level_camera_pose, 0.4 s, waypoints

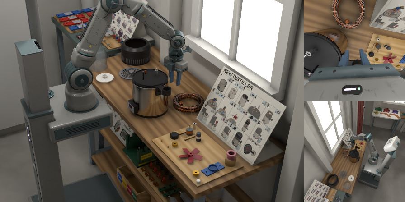R 115 1150 1943, -1 100 -1, 74 0 -68, 32. Base. Camera 1363, 0 55 84, 100 0 0
R529788736499600499574500432032 B500500500

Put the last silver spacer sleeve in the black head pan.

R550814711500600499555499417032
